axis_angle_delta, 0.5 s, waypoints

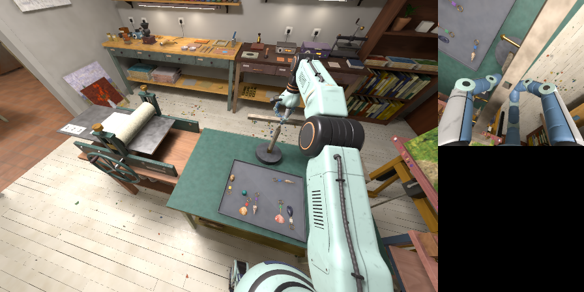R 674 63 289, -5 -1 -100, 100 2 -5, 17, tips 0 -26 145, 6 10 141, -5 10 140. Base. Camera 43 228 767, 62 16 -77, 24 -97 0

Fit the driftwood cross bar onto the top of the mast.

position: 0.5 -0.5 -0.6; rotation: 0.25 -0.97 0.00 0.5; gripper: 0.2; thumb: 0.0 3.0 -1.6; index: -1.4 -1.9 -1.5; middle: 1.3 -2.0 -1.5
base: 0.0 0.0 0.0
